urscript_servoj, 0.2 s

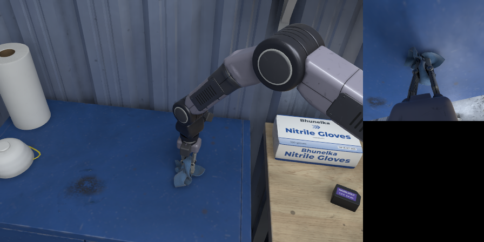R joints -10 71 73 -1 36 65, 533 89 19, 0 0 -100, -82 -57 0, 7. Camera 99 439 680, 59 -45 -67, -59 -80 1
servoj([-0.1683, 1.2450, 1.2689, -0.0090, 0.6240, 1.1409])
rq_move(237)

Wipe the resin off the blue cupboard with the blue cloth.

servoj([-0.1657, 1.2549, 1.2672, -0.0002, 0.6211, 1.1320])
rq_move(242)
